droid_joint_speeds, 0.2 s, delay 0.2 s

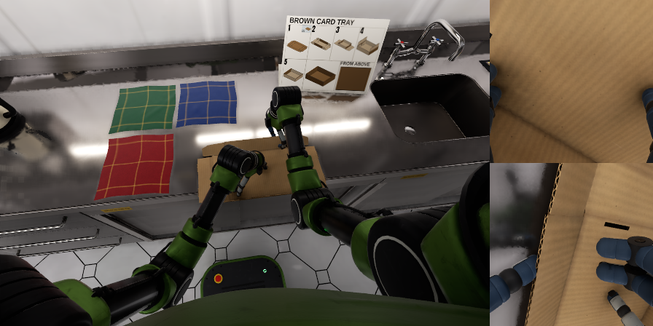R joints -1 21 88 6 -90 162, 575 -219 29, -33 -12 -94, -88 -32 35, 42, tips 0 -31 130, 12 28 131, -12 28 130. L joints -38 5 106 12 -72 163, 439 -84 17, 0 0 -100, 57 -82 0, 126, tips 0 76 145, 12 -74 146, -12 -73 147. Torso joints 685. Base. Camera 98 -9 773, 48 -7 -88, -15 -99 0

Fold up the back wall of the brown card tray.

[0.06, -0.20, 0.32, 0.14, 0.06, -0.05, 0.79, 0.000, 0.000, 0.000, 0.000, 0.000, 0.000, 0.000, 0.000, 0.000, 0.00, 0.00, 0.00, 0.00, 0.00, 0.00, 0.00, 0.000, 0.000, 0.000, 0.000, 0.000, 0.000, 0.000, 0.000, 0.000, 0.000, 0.000, 0.000, 0.00]
